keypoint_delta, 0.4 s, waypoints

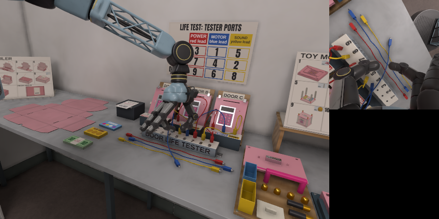R 63 303 619, 3 96 -27, -90 -10 -43, 21, tips 0 -23 158, 30 125 157, 0 21 160, -30 124 157. Base. Camera 402, 2 34 94, 100 -5 0

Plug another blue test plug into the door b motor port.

R481555499534462425524459424t500500500i500499500m500501500r500500500 B500500500
